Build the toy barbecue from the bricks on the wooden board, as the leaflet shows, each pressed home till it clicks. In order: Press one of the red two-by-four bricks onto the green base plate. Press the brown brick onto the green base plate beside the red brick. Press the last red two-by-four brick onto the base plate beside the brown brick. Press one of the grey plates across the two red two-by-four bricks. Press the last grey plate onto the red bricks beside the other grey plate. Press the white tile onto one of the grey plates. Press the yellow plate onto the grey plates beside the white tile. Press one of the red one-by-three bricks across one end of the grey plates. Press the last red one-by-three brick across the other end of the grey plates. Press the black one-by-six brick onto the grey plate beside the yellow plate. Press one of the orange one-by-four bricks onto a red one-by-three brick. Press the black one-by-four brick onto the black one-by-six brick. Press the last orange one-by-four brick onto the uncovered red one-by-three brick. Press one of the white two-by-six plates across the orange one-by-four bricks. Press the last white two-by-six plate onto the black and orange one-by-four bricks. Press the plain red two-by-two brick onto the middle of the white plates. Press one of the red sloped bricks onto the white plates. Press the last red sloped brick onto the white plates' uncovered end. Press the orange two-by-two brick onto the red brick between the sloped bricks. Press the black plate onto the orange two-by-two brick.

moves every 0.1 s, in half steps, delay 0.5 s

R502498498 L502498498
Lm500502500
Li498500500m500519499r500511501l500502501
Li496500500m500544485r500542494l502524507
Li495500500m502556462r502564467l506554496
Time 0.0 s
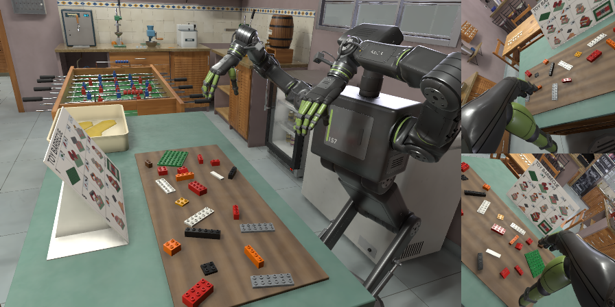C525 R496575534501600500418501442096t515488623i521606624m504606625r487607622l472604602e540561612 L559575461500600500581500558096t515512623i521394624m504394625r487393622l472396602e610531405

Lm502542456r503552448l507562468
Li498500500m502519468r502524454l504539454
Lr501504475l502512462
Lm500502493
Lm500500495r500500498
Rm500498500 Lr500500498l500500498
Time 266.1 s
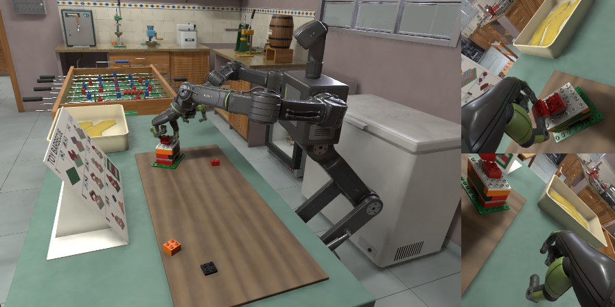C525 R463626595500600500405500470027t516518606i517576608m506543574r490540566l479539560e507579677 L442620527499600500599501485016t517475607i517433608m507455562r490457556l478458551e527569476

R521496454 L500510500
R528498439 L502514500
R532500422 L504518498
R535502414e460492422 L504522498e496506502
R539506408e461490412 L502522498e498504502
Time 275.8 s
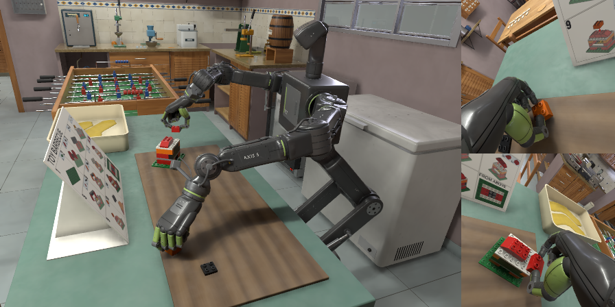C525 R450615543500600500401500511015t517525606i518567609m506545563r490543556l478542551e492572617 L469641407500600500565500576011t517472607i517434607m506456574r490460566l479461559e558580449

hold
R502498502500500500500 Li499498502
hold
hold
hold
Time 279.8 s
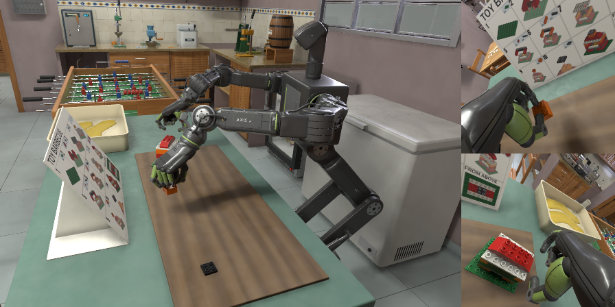C525 R448618548499600500401499513029t516516607i517578607m506543571r490541561l478540555e491575619 L460620448500600500585500552008t517469607i518438608m506455563r490457556l478458551e559571450

R537526565502492498500r500499501l501500501 L478482621500526500500r500500501l500500501e450484541
R529522551502494498500r500499501 L479482623500526500500i501504498e447486548
R517514532500496498500 L479484623500528500500e447490552
R510508519 L478488619500528502500i501505498e447496554
R507502509 L479498611502524502500e449500556
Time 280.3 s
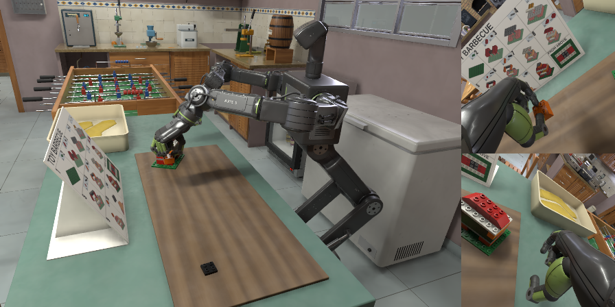C525 R460622573499600500400499502029t516517607i516577607m506544574r490541564l478539559e493576647 L453613482500600500596500529008t518469607i518438608m506455563r490457556l478458551e549566456

L480504603502522500500t500495498e455502555
R502498500 L485508584500518500500r500499499l501500499
L489508566500514502500i501506498
L494510541500510502500
L500508520i501506497
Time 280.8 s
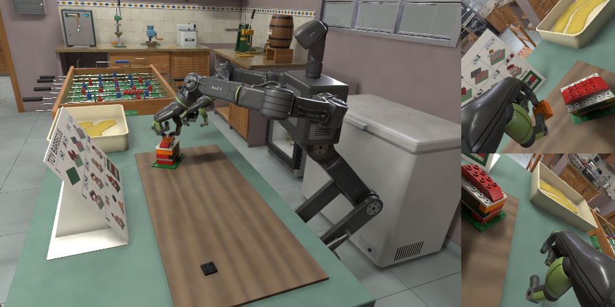C525 R466626583500600500400500499029t516517607i516577607m506544574r490540566l479539560e497579661 L446610516500600500600500503008t518469607i518438608m506455563r490457557l478458551e535563469

L503504508
L502500502502502500500t500494497
Li501506497
L502498498
Lt500493497i501507497
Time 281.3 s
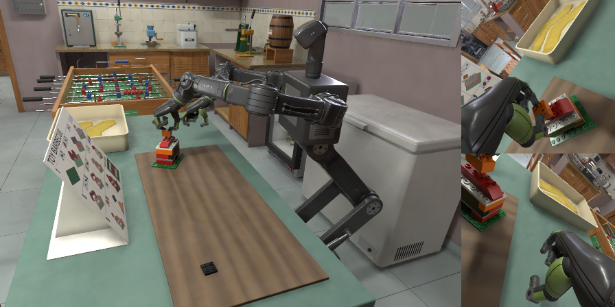C525 R466626583500600500400500499029t516517607i516577607m506544574r490540566l479539560e497579661 L442613534500600500599500489008t518469607i518438608m506455563r490457556l478458551e526564481

hold
L502500498i501507496
R502498498 L504500496
hold
Lt500492496
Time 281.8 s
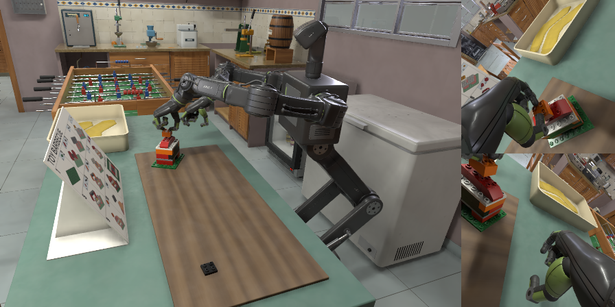C525 R466626583500600500400500499029t516517607i516577607m506544574r490540566l479539560e497579661 L442613535500600501599500488008t518469607i518438608m506455563r490457556l478458551e525565481

Li501508496
hold
Li502508496
hold
hold
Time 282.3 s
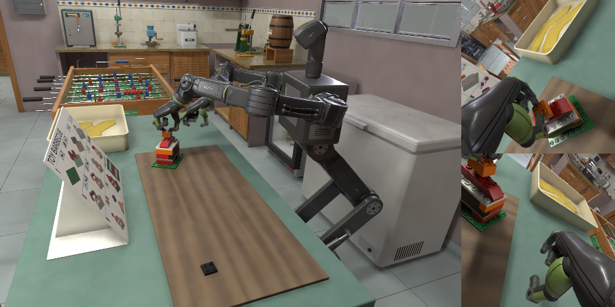C525 R466626583500600500400500499029t516517607i516577607m506544574r490540566l479539560e497579661 L442614534500600501599500488008t518469607i518438608m506455563r490457556l478458551e525565480

Lt500491496i501509495
Lt500494497i501507496
Lt500496498i500504498
Ll500500501
L502500502498500502500r500501501
L505502506496504502500i501505498m500500501
L507504507496508500500
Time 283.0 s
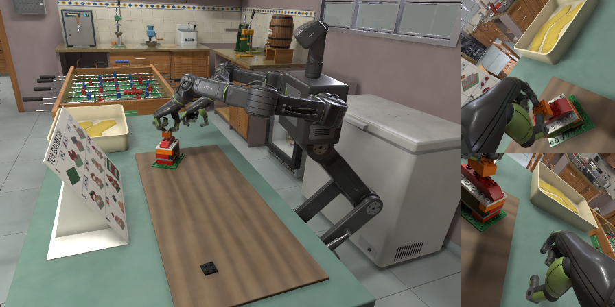C525 R466626583500600500400500499029t516517607i516577607m506544574r490540566l479539560e497579661 L442614534500600501599500488008t517469607i518438608m506455563r490457556l478458551e525565480

L504506504
L500506498
L498506496t500495498i501505497m500500499r500499499
L498506496
L500510498i501506497l500500499
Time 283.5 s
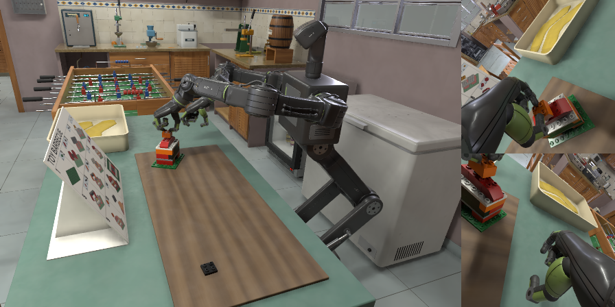C525 R466626583500600500400500499029t516517607i516577607m506544574r490540566l479539560e497579661 L442614534499600500599501488008t517469607i518438608m506455563r490457556l478458551e525565481

L502516498t500494497
L502522498t500493497i501508496
L502524498t501492497
Lt501491497i502509496
L502516498
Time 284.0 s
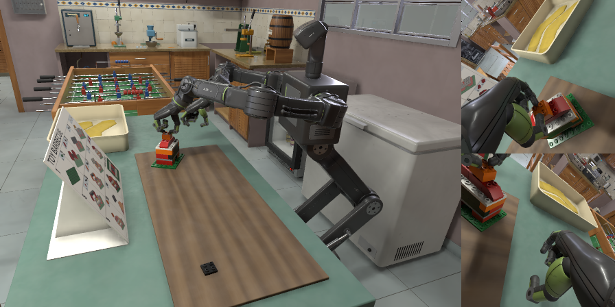C525 R466626583500600500400500499029t516517607i516577607m506544574r490540566l479539560e497579661 L442616535499600498599500485008t517469607i518438608m506455563r490457556l478458551e525566481

L502508498
L502502500e502492502
L502500500
hold
hold
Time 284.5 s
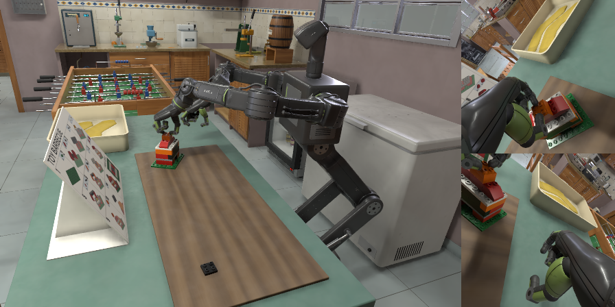C525 R466626583500600500400500499029t516517607i516577607m506544574r490540566l479539560e497579660 L442617535498600499599501485008t517469606i518437607m506455563r490457556l478458551e525567481

hold
Lt500494498i501506498
L502500500t500499500i500501500
L502498500t500502500i500498500
L504494500t500505501i500496500
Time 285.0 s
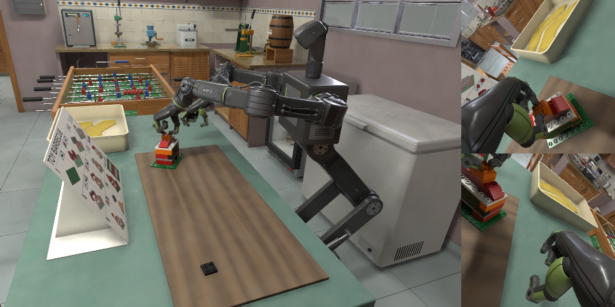C525 R466626583500600500400500499029t516517607i516577607m506544574r490540566l479539560e497579660 L442617535499600498599500485008t518469607i518438607m506455563r490457556l478458551e525566481

L504484498
L503474494t500502500m500501503r500502502l501501502
L510472479500496500500i499498500m500501507r500503504l500501503
L518474456500494500500i499499500m500502507r500502507l501502506
L528480425500492502500m500500506l500500504
L538490400502488500500m500500505r500500503l500500502e553498432
L541500389502486500500r500500502l500500502e559502432
L541506389500488500500r500500502e562510435
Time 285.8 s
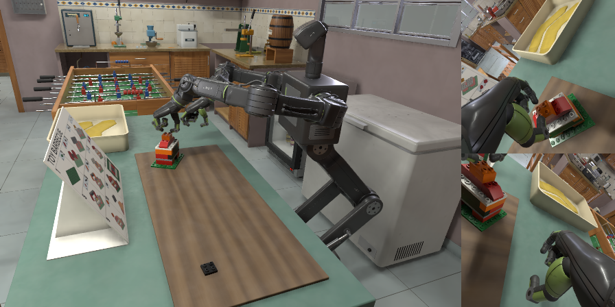C525 R466626583500600500400500499029t516517607i516577607m506544574r490540566l479539560e497579661 L442614534500600498599500485014t518474608i518434608m506455563r490457556l478459551e525565481

L541510391500488500500e559516444
L539510393500486500500r500500502l500500502e561516449
L539510393500486498500
L539512393500488498500l501500501
L539514393500488500500l501501501
